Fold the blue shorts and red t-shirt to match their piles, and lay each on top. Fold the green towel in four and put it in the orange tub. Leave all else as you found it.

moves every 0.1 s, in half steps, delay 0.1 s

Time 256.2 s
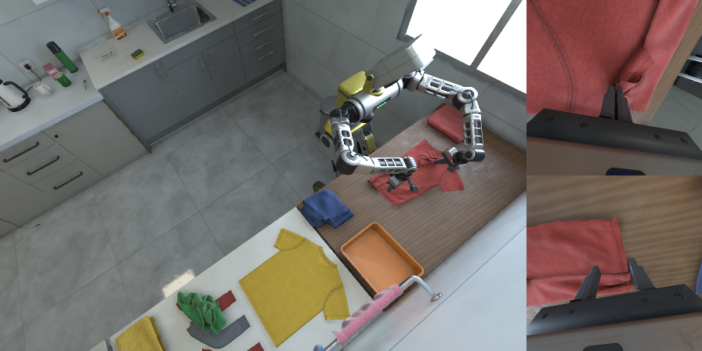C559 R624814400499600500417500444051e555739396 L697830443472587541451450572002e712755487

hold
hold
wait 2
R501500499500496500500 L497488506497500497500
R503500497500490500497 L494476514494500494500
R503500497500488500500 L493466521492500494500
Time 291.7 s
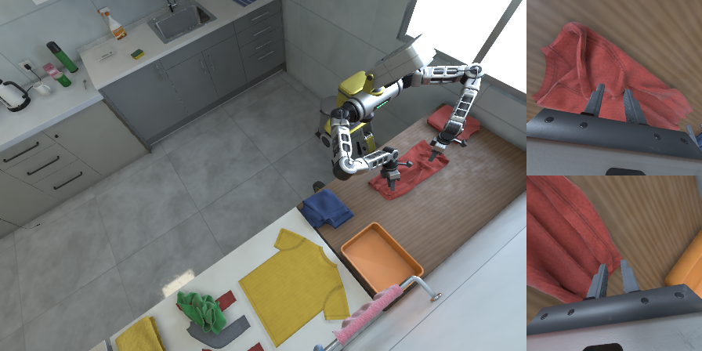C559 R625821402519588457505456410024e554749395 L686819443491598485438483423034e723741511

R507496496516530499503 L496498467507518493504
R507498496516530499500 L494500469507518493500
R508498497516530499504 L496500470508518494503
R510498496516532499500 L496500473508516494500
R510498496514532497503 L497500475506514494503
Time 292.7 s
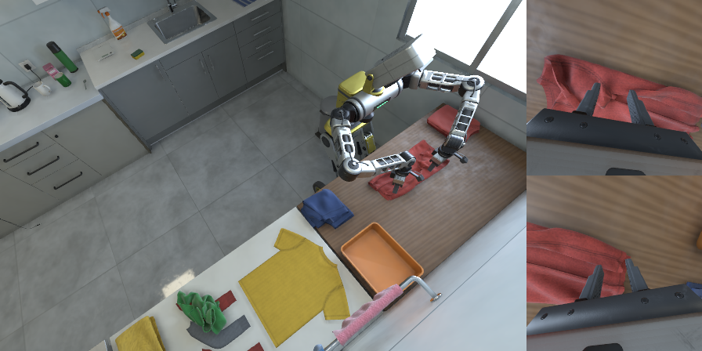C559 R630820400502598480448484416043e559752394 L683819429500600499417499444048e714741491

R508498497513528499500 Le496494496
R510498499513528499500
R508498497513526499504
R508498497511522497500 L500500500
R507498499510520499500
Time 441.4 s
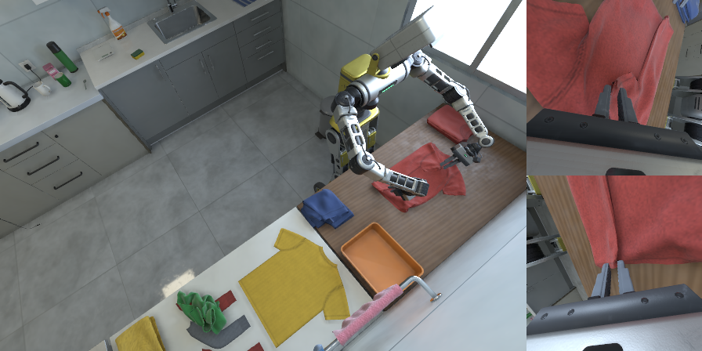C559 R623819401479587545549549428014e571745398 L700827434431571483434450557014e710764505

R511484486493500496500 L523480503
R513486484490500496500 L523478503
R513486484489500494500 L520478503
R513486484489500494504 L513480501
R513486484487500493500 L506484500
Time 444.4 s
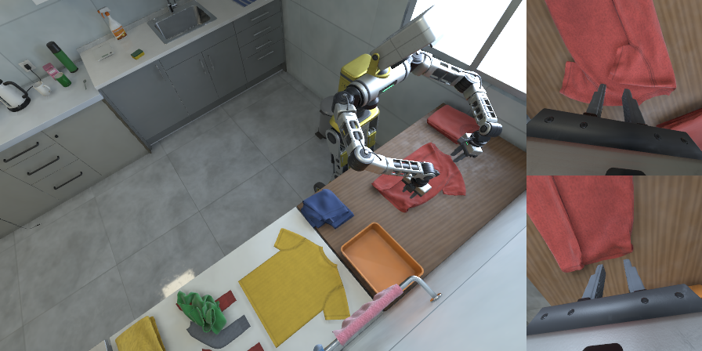C559 R636806386500600500556500417034e567731395 L703804432476597497511505599030e718747505

L497494497492520489500
L500492497492518489503
L499492496493518490500
L497494497494516492500
L499494499496512493500
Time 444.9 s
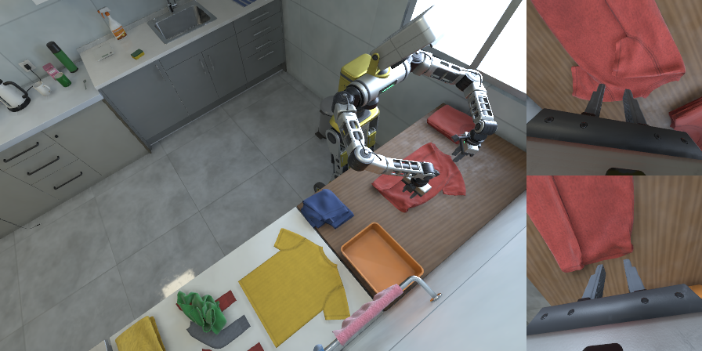C559 R636806386500600500556500417034e567731395 L703802431486599494530510595033e719745506

L500496497497508494500
hold
L499500499499502499500
hold
hold
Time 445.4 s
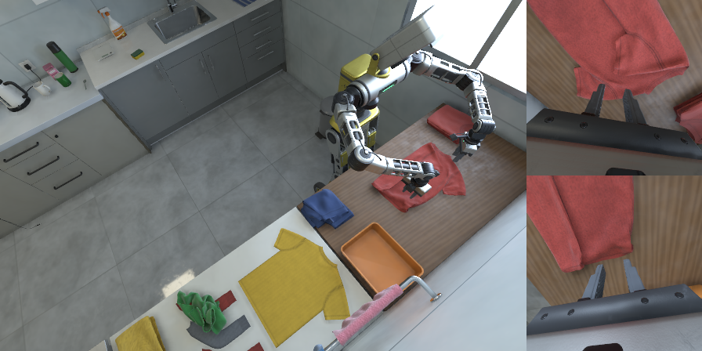C559 R636806386500600500556500417034e567731395 L702801430489599492535511593033e719745506

L503500497500508500500
R501498499500502500500 L504500493500516500500
R503496497 L506500489501520499500
R503494497500502500503 L507500487500522497500
R501494499500502500500 L507500484500526497500
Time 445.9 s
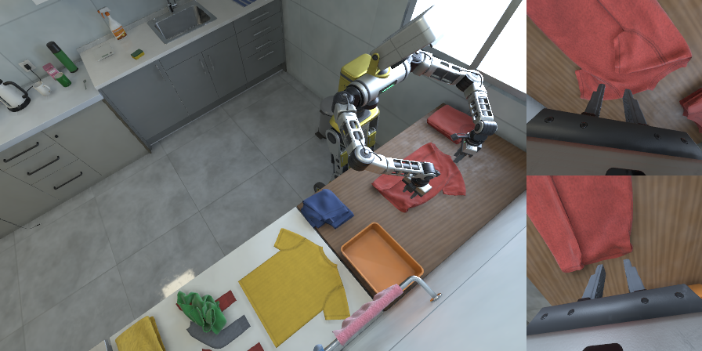C559 R636806386500600500555500416034e567731395 L703801429489599494546511588033e718745504

R504494499500502500500 L507500484500530497500
R504494499500502500500 L508500483500532497500
R503494497500504500500 L508500483499532496500
R503494497 L510500482499534496500
R503494497500502500500 L510500482499534496500
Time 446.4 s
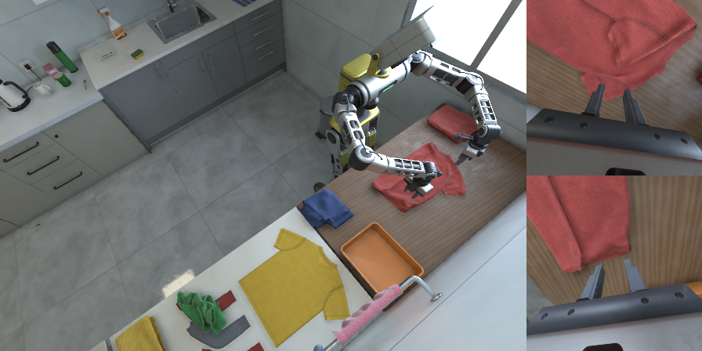C559 R637804385500600500552500415037e568730395 L706801424491599496570509571033e716744499

R503494497500504500500 L511500480500536497500
R503494497 L510500479500536497500
R503494497500504500500 L510500479499536496500e489488475
R504494499500504500503 L511500480499538496500
R504492499 L511498480499538496500
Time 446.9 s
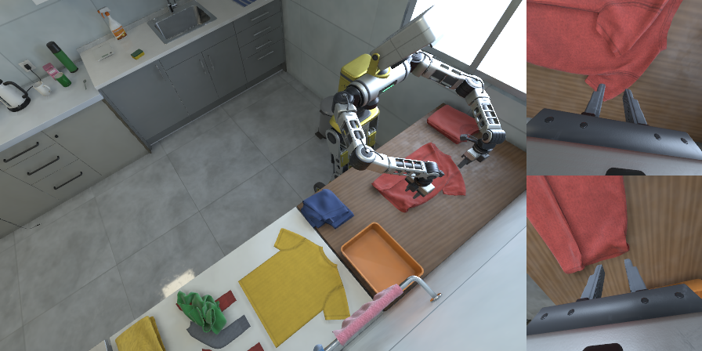C559 R638803385500600500550500413037e569730395 L708802419493600499590507544033e713742492

R503492497500502500500 L511500480500536494500
R503494497 L510502479500534494500
R504496499500502500500 L508500480500534497500
R504496499500502500500 L510500482500532497500
R501496499500502500500 L508500483499530496500
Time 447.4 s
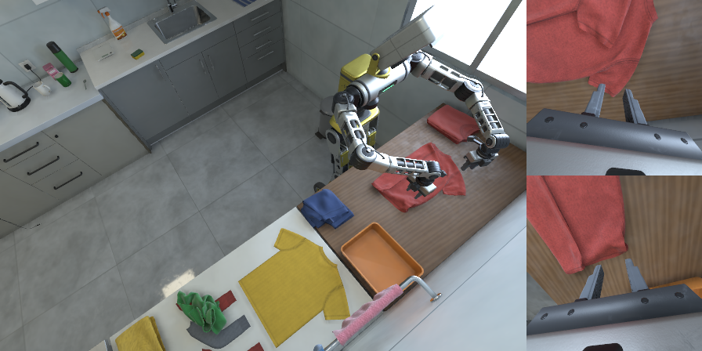C559 R639801384500600500548500412040e569729395 L711802414496600500599504512033e709741486

R501496499 L508500483499528496500
R501498499500502500500 L508500486500526497500
R501498499 L507500487499524499500
L506500489499520499500
L504500490500516497500
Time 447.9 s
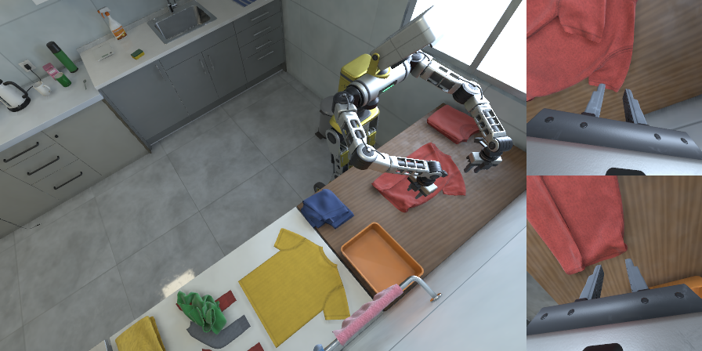C559 R639800384500600500547500412040e570729395 L713802410499600500599501487033e705740481

L503500492500512497500
L501500496500508500500
hold
L500500500500500500500
hold
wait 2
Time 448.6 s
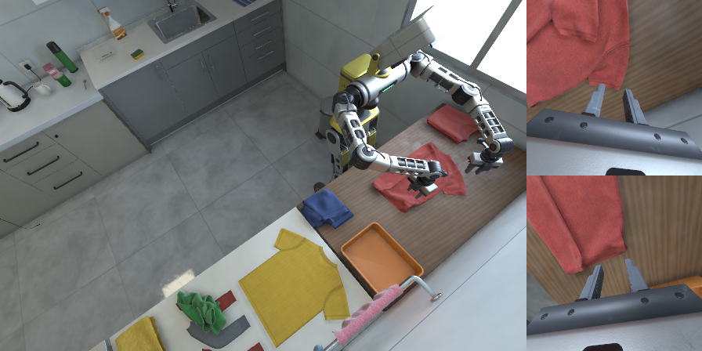C559 R639800384500600500547500412040e570729395 L714802408499600500598501479033e703740479

B504500500
B512500500
B519500500
L503502497 B517500500
hold
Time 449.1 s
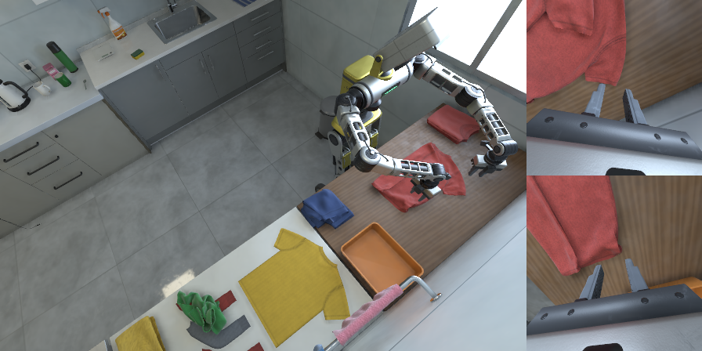C559 R642800379500600500547500412040e572729391 L717802404499600500598501479033e705740475

hold
hold
hold
hold
hold
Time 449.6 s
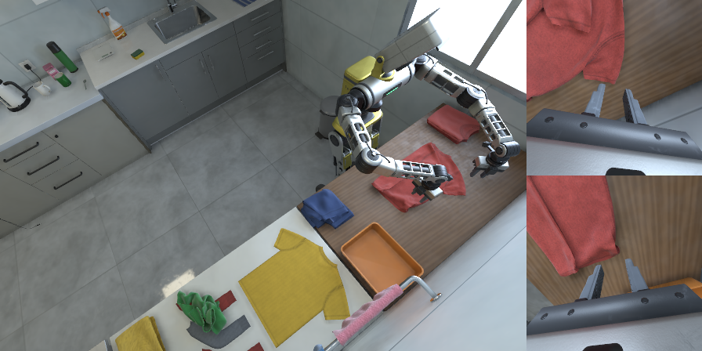C559 R643800378500600500547500412040e573729390 L717802403499600500598501479033e706740474

hold
R500504500 L500504500
R500514500e500514500 L500514500e500514500
R500530500e500530500 L500530500e500530500
R500544500e500542500 L500544500e500542500
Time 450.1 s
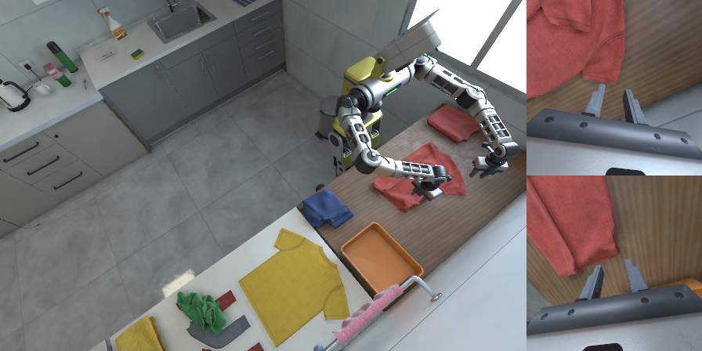C559 R643801378500600500547500412040e573730390 L717803403500600500598501479033e706741474

R500552500e501548501 L500552500e499548499
R500548500e501544501 L500548500e499544499
R500542500e500540500 L500542500e499540499
R500534500e500536500 L500534500e500536500
R500532500e500534500 L500534500e500534500
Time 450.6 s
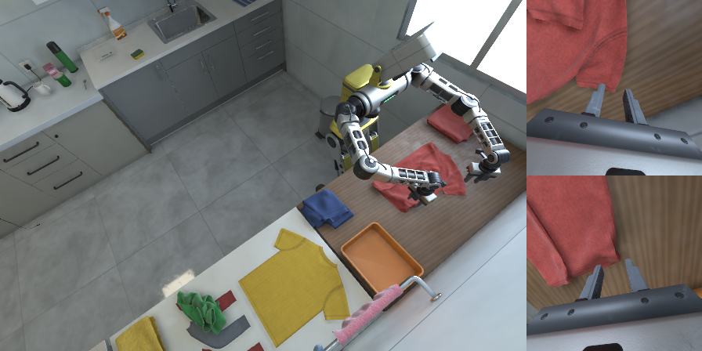C559 R643815379500600500547500412040e574742390 L717816403499600500598501479033e706752473

R500534500e500534500 L500534500e500534500
R500534500e500534500 L500534500e500534500
R500530500e500532500 L500530500e500532500
R500520500e500526500 L500520500e503526500
Re499514499 Le504514501
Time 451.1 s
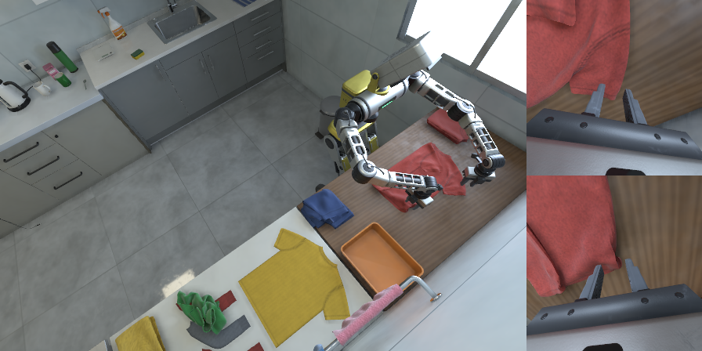C559 R643823378500600500547500412040e574751390 L718824403500600500598501479033e706761474

hold
hold
R500502500
hold
R504504501500502500500 L500504500
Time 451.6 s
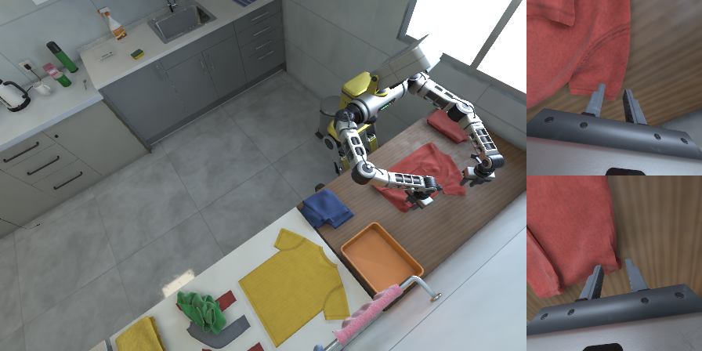C559 R643824378500600500547500412040e573753390 L718825403500600500598501479033e706763474

R514510506500506500500 L500510500
R520516508500508500500 L501516499500498500500
R521520510500508500500 L501520499
R516522507500508500500 L501522499500498500500
R508524506 L501522499
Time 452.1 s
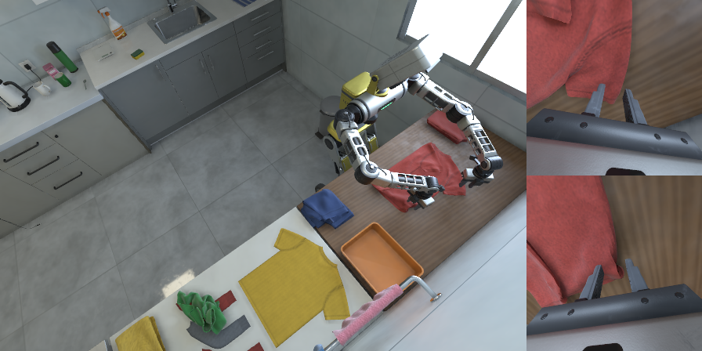C559 R647827380500600500542500409040e577754391 L718829403499600500598501480033e705765473

R506524503 L501522499499498499500
R504526501 L500522500499496499500
R503524503 L501520501
R501520501 L501516499
R500514500 L501510499
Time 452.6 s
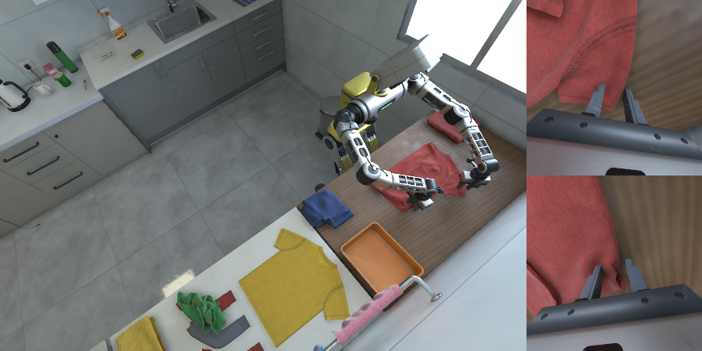C559 R648834381500600500541500409040e580758391 L718834403500600500598500482033e704767473

hold
R500502500
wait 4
R500502500 L500502500
R500504500 L500506500500498500500
R500504500 L500508500
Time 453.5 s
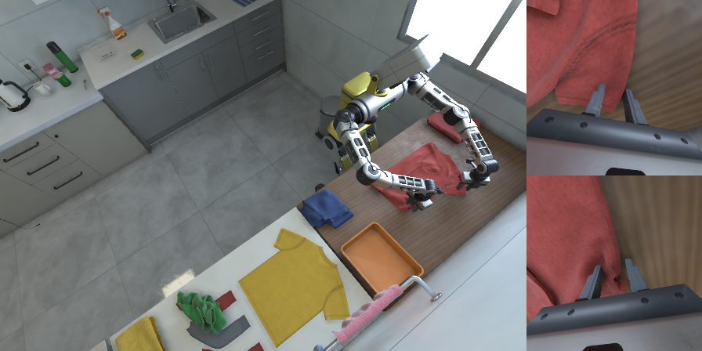C559 R648835381500600500540500409040e580759392 L718835403500600500598500482033e703768472

R500504500499500499493 L500508500500500500496
L499510501
R499504501500500500490 L497510500500500500494
R499506501501500501490
R499506501500500500497 L499510501501500499492
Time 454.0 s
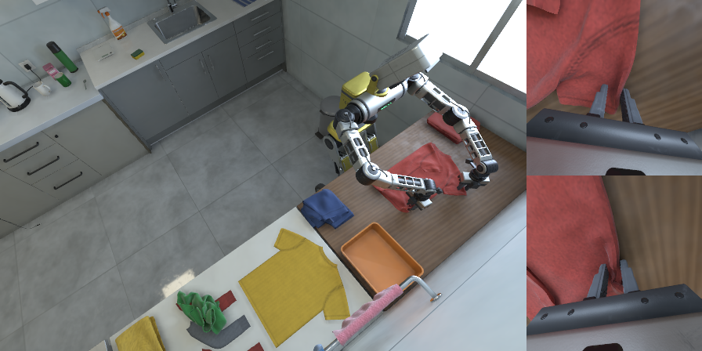C559 R648836381500600500541500409023e580759392 L718836403500600499599500483024e703768472

R499506501500500500500 L496508501
R499506501500500500495 L497508503501500499497
L497510503
R499508501500500500495 L499510501500502500496
hold
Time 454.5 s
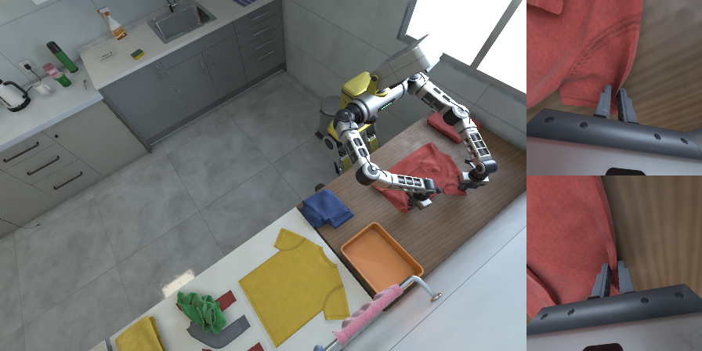C559 R648836382500600500541500409010e580759392 L717836403500600500598500483009e703768472

R499506501500500500497 L499510501501500501497
R497508503 L497510503
L497510503
R499508504 L496510501
hold
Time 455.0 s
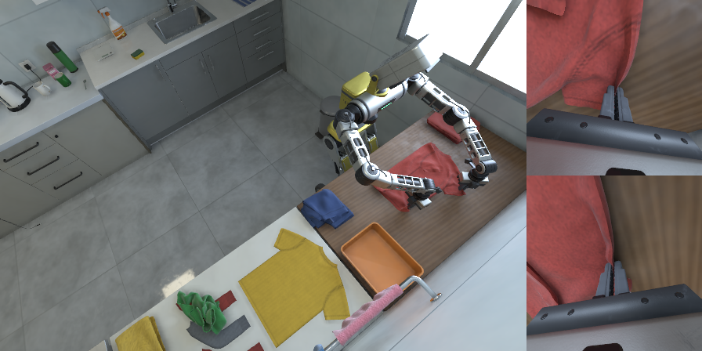C559 R648836382501600500541499409004e579759391 L717836403500600500598500483003e703769473

hold
L497512503
hold
L497510503
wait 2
R497504503499500499500 L496500504501506499500
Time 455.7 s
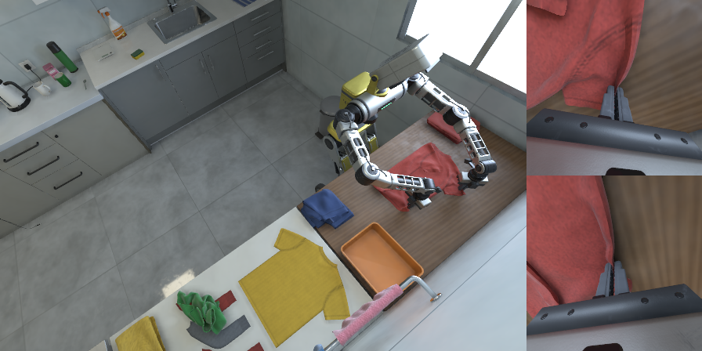C559 R648836383501600500541499409004e579759391 L716836403500600500598500482003e703769473

R496498504496500499500 L494488508500512497500
R496492504494498497500 L494476511500516494500
R499486504493498496495 L494468511500518494500
R497482503492498494500 L492466511499522496500
R499482504492498494500 L493468513499522496500
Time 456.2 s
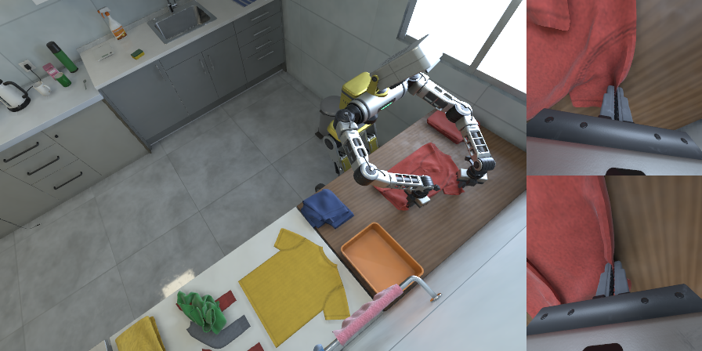C559 R647834383503600496542495409003e577758391 L715831405503600500596497472003e708767476

R499486504492498494500 L490472516499522496500
R499488504493496496500 L487474518499524496500
R496490504493496496500 L486474523499524496500
R494490506492498494500 L484476524497524494500
R494492508492498494500 L482478527497526494500
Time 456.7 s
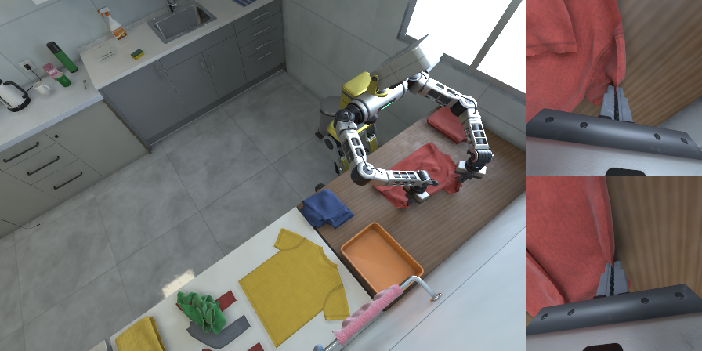C559 R646830384507599489543487411003e573755390 L712824409507600497588492454003e714764483

R496492507490496496500 L482480530499526496500
R496492507489496494500 L483484528497526497500
R494492508490498493500 L482488527497526497500
R493494510490498493500 L480490528497526497500e517490528
R492494508490496496500 L480492528497526497500
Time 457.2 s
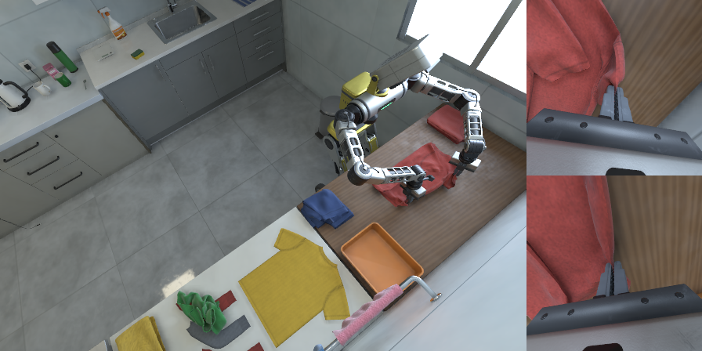C559 R645828387514597480545476414003e569753389 L707818417510599491572486432003e720762492

R493496510490496496500 L483494528494526497500
R493496510490498496500 L482496530494526497500
R493498510490498496500 L482496530497526497500
R494498508490496496500 L480496528497526497500
R494500508492496494500 L480498528494524497500
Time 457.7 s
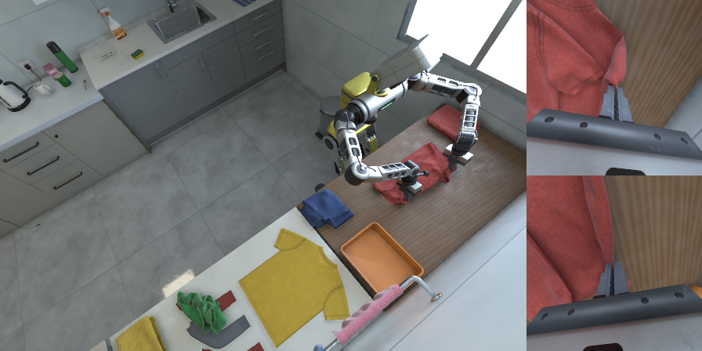C559 R643827389518594472545467417003e566753389 L702817424510598485555482419003e724761500

R493500510492496494500 L482500530494524497500
R493500510490496496500 L483500528497524497500
R493502510490496496500 L483504528497524497500
R494502508490498496500 L482508527496524499500
R493502510490498496500 L482508527496524501500
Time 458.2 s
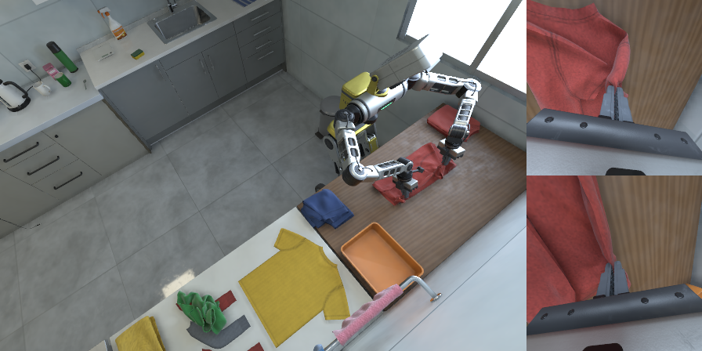C559 R641826392523591465547458422003e563754389 L698816432509597478535477409003e726761508

R494504511490496496500 L483510528496524501500
R494504508490496496500 L482514527496522499500
R494504508492496497500 L483514525496522499500
R494506508494496497500 L484514524497522500500
R496506507494498497500 L486516525497524500500
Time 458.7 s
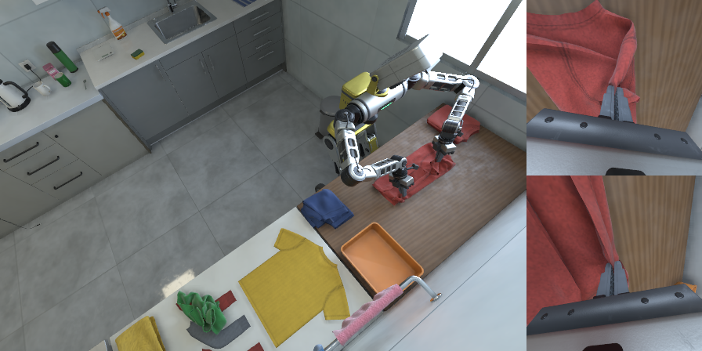C559 R639827395528586457547449428003e562755389 L692819440504596472512472405003e728762516

R496508507494498500500e506502500 L484518524496524501500
R494510508494498500500e508500500 L484520524496524501500
R496510507496498499500e500506500 L484522524496524501500
R497510506496498499500e500508500 L486522523496524501500
R497508506496498499500 L487520521497522500500
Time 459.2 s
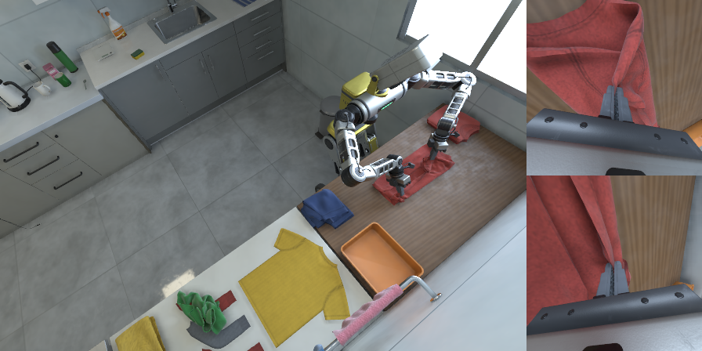C559 R638830397530584454548445432003e563757389 L688825446497595469491469406003e728764524

R497508506 L489518517497518500500
R496508504 L493512513497512500500
L496506507499506501500
L497502503500502500500
hold
